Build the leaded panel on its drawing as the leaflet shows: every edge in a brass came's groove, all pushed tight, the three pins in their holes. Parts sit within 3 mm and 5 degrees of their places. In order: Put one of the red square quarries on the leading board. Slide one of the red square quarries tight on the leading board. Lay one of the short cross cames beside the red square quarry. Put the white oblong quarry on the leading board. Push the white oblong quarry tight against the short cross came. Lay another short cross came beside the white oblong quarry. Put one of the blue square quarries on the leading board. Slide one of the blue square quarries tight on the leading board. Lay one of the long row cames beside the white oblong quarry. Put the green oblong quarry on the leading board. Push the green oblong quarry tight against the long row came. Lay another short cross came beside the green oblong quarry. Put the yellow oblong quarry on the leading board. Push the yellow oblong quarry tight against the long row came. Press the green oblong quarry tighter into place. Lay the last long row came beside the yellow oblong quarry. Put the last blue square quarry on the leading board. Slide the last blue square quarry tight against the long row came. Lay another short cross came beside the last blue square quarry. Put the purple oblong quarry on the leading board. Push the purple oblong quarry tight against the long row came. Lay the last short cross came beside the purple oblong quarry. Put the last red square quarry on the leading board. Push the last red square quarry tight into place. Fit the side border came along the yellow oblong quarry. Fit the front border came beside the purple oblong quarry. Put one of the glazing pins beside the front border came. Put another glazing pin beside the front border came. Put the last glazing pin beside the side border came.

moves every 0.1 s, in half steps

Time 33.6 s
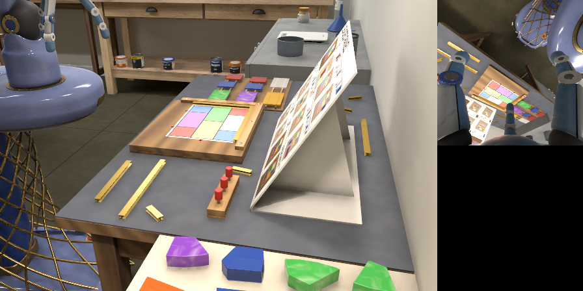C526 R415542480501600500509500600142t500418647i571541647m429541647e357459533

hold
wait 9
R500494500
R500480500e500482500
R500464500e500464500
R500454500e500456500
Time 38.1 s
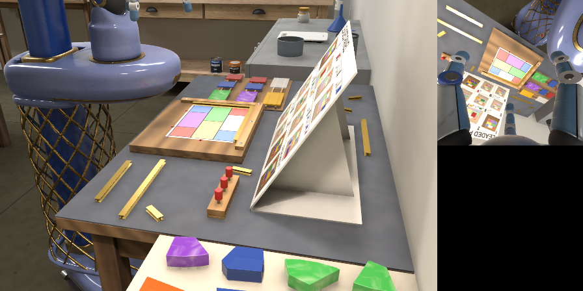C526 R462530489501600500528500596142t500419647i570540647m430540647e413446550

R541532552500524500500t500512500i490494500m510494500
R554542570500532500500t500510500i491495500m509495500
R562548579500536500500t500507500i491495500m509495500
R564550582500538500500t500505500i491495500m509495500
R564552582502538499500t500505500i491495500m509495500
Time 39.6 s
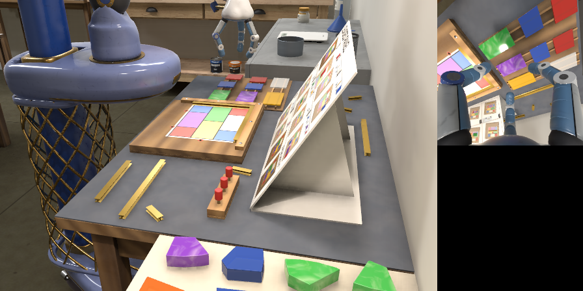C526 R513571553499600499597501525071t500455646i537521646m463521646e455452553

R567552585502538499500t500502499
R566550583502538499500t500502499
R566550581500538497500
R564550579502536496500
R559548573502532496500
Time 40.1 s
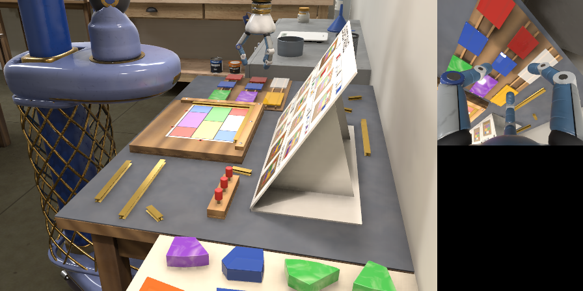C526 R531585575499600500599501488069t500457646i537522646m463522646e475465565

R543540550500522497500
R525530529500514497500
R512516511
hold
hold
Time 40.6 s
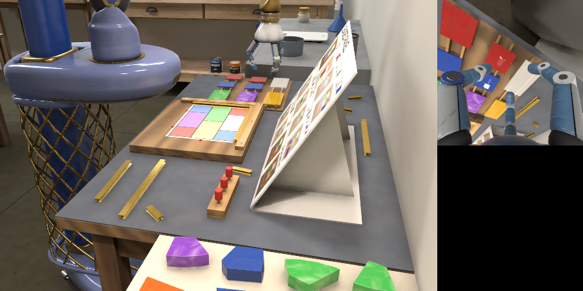C526 R537592583500600500597500477069t500457646i537522646m463522646e481472571

hold
Rt500494500i498499501m502499501
hold
Rt500494500
Rt500494500i498499501m502499501
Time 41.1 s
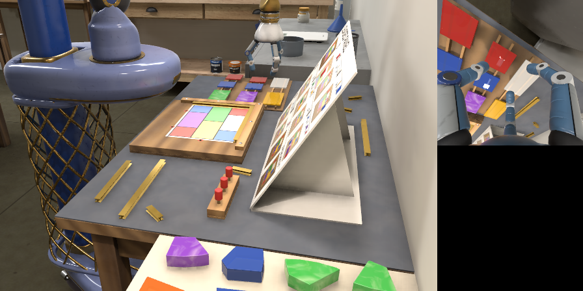C526 R537592583500600500597500477071t500451646i535521647m465521647e481472571

Rt500494500i498499501m502499501
Rt500494500
Rt500495500i498499501m502499501
Rt500496500i498499501m502499501
Rt500497500i498499501m502499501
Rt500498500i498498500m502498500
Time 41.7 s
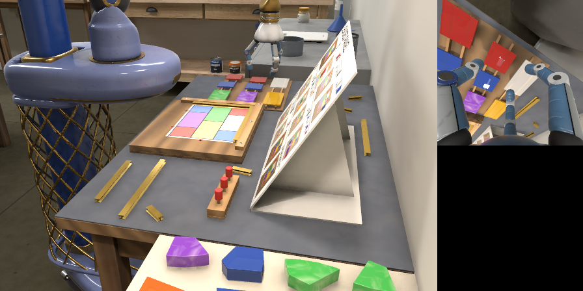C526 R537592583500600500597500477072t500442646i532519648m468519648e481472571

Rt500498500i497498500m503498500
Ri497498500m503498500
R498502501i497498500m503498500
R498516504500502500500t500499501i497498500m503498500
R498532510i497498500m503498500
R499534508500502500500t500499501i497498500m503498500
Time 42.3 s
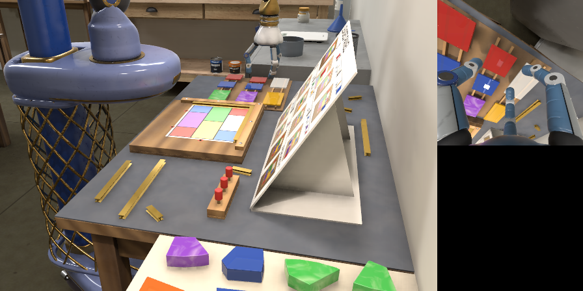C526 R537595584500600500597500476066t500439646i527516648m473516648e483474572

R500530506t500497500i497498500m503498500
R500524503t500497500i497498500m503498500
R498516501t500497500i496498499m504498499
R499508498t500498500i496498499m504498499
Rt500498500i496498499m504498499
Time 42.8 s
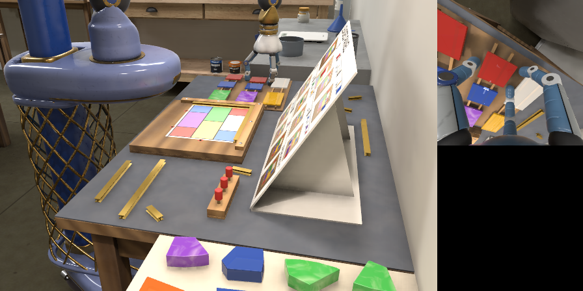C526 R537601585500600500597500475061t500436647i523513648m478513648e485477573

R500500500t500498500
Rt500498500i497499500m503499500
R500500500t500508501m503499500
Rt500508501m503498500
Rt500508501m503498499
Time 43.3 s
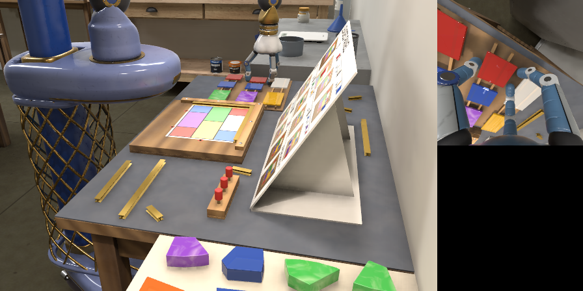C526 R537601585500600500597500475053t500440647i519511647m482511647e485477573

Rt500505500
hold
Rt500503500
Rt500504500
hold
Rt500504499m501498499
Rt500504499
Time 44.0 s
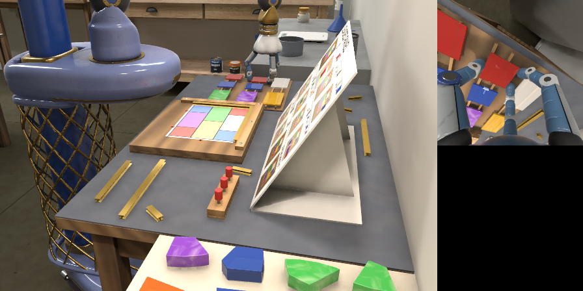C526 R537601585500600500597500475048t500444647i519512647m484510647e485477573

Rt500505499m501497499
hold
hold
R500492500
R500480500
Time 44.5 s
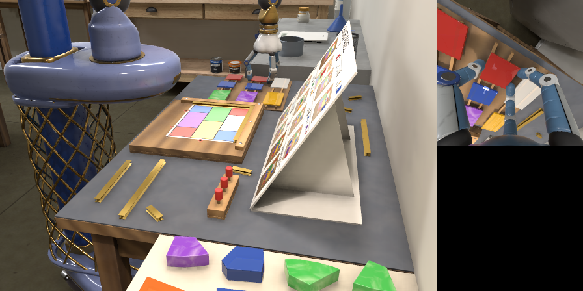C526 R537600585500600500597500475048t500445646i519512648m483510647e485476573

R500460497m500499500
R497446490t500505501i499499500
R484454453m500498500
R471472417t500505501m501496500
R464486396t500506500
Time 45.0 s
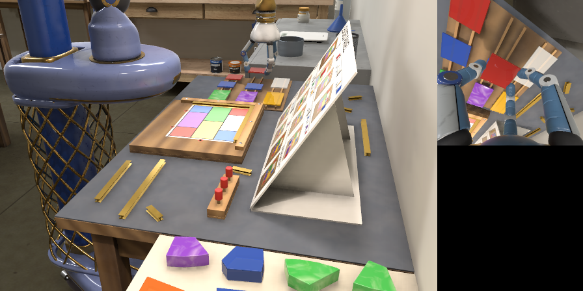C526 R533590572501600500597499475048t500446647i518512648m483511648e478468566

R462496390m502495499
R462500390
R462500390
R464500389
R464500389501502502500
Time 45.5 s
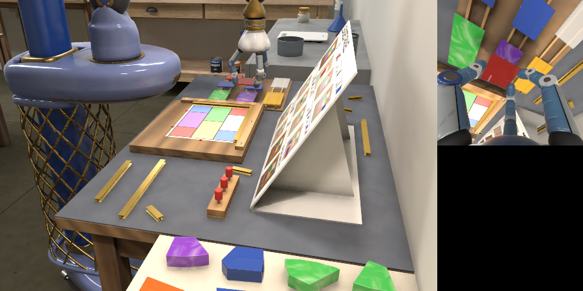C526 R522590541501600500597499475048t500447647i518513648m483511648e474462550

R464498389
R462498390
R462500393
R466502401
R473504425
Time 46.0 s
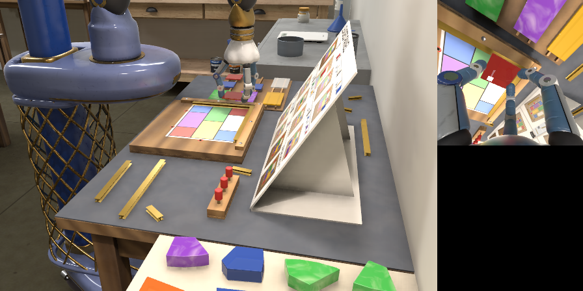C526 R512590512500600501597500475048t500447647i518513648m483511648e469461535

R485506455
R493504480
hold
hold
R500500500
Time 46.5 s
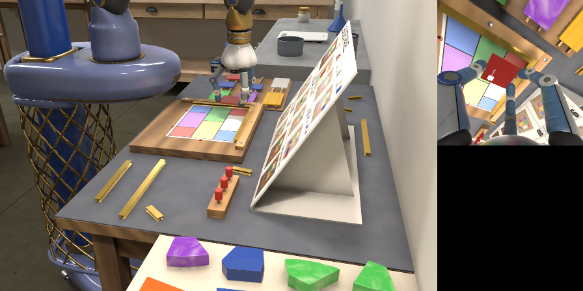C526 R510590508500600500597500475048t500447647i518513648m483511648e469462531

R500502500
R500516503500498500500
R498532504500494500500
R500532503
R500524500
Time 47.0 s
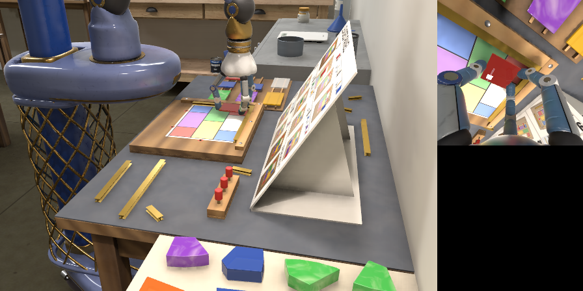C526 R510597509500600500597500477048t500447647i518513648m483511648e472465530

hold
R500502500
Rt500502499m501497499
Rt500501499i500499500
Rt500494500i502501500m498501500
Rt500494500
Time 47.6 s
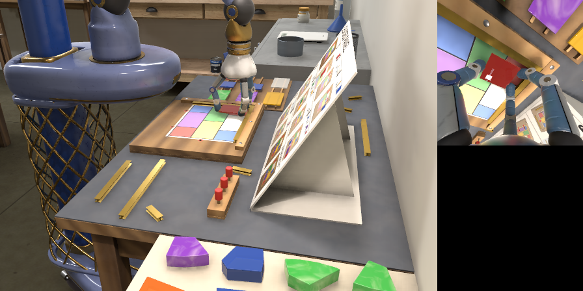C526 R510597509500600500597500477049t500444647i518512647m483511647e473465529

Rt500494500m498501500
Rt500496500i503502501m498502500
Rt500498500m498502500
Ri504503501m497502500
Rm497502501
Rm499501501
Ri503501501m500500501
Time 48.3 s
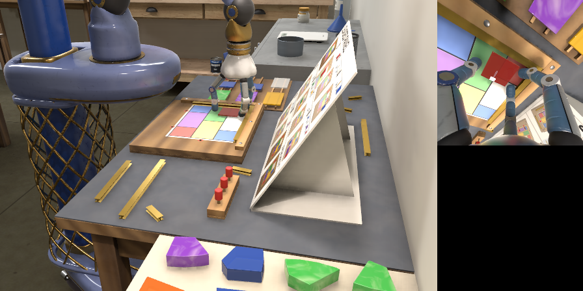C526 R510597509500600500597500477057t500438647i521514647m480513647e473465529

Ri501500501m500499501
Ri499499501
Rt500501500i499498500
Ri498498500m499499500
R498500501m499500500
R494490500500494500500
R489478496500486500500m499501500e485486507
R475482492500464503500t500501500
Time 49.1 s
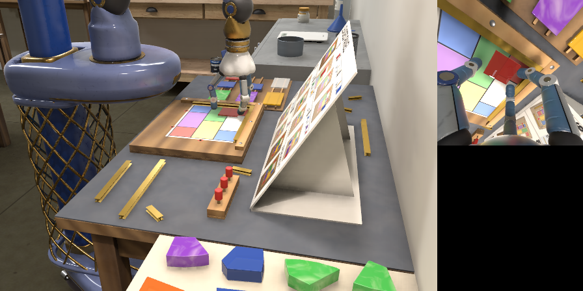C526 R509595509500600500598500482055t500439647i519512648m479512648e471464530

R461492488501442504500m500500499
R453500485501434504500m500500499
R453500485500432503500
R458504488498440504500
R467508492498454504500
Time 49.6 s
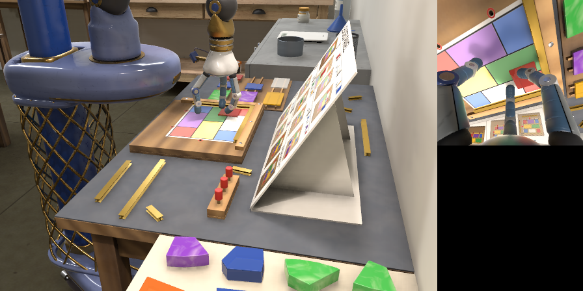C526 R497594505497600498592503540055t500440647i519512648m479512647e464461525

R482514494500474503500
R496518498
R513512497
R528504492
R532502491m499500500
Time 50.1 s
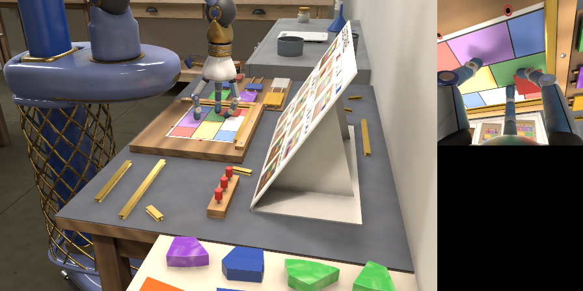C526 R498597504496600498586505550054t500440647i519510647m479512647e466463523

R530502493
R525502495
R520502496m498500500
R513502497m498501501
Rm498501501
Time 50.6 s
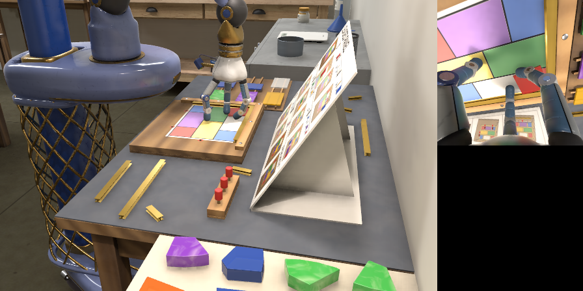C526 R503597502496600498586505550054t500440647i519508647m478512646e469465522

hold
R500502500m498502501
R493502501
R486502502m499502501
R480502504
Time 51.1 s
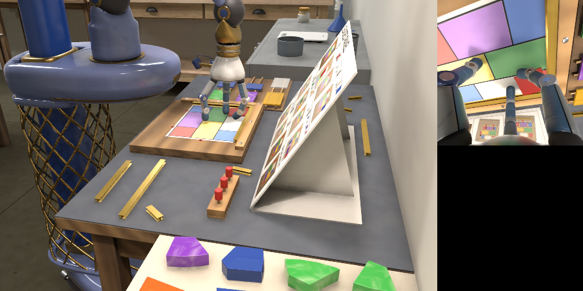C526 R502597502496600498586504550056t500440647i518511647m477515647e468464523

R481504506m502498500
R489504509m503496499
R497504515m505493499
R503502519m505493498
R506502519m504495498
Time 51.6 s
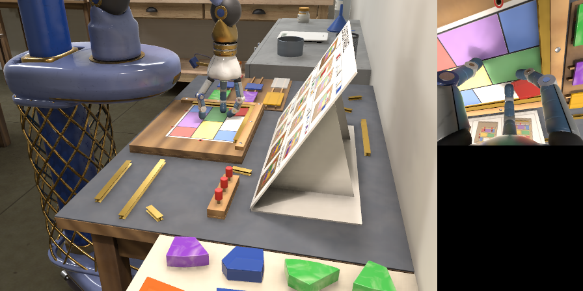C526 R500597506496600498586504550050t500440647i516510647m481508646e468463524

R504502517500500500500m500501500
R503502516m498504501
R503500510m497505501
R501500504
Rm498503501
R500502500m497504501
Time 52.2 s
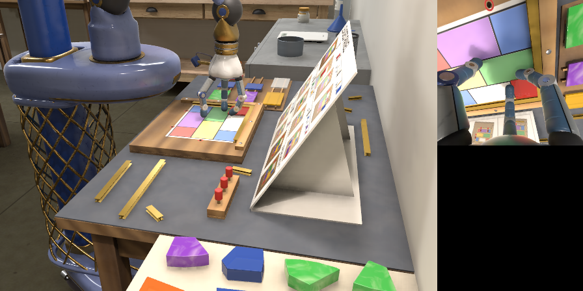C526 R501597508496600498586504550052t500440647i516510647m479511646e468463526

R506502492m497505501
R513502484m497506502
R517502486
R516502491m498501502
R510502497m497498501
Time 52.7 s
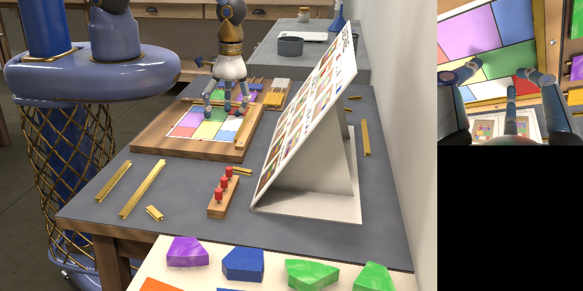C526 R504597506496600498586504550055t500440647i519510647m479515647e469464525

Rm497496501
Rm496494500
Rm496494500
R492504499
R483500501m500500499
